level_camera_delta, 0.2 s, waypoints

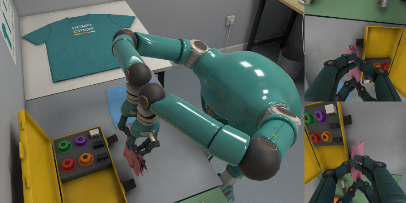R -70 719 588, -13 99 -10, 93 16 33, 0, tips 0 -8 146, 12 5 146, -12 4 147. L -40 721 517, -16 99 -3, -92 -16 -36, 0, tips 0 7 145, 12 -5 146, -12 -4 146. Base. Camera 1689, 0 70 72, 100 0 0

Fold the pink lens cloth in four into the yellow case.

R500500500500500500501t500521489i500485493m500484492 L500500500t500480489i500514493m500514493 B507506500
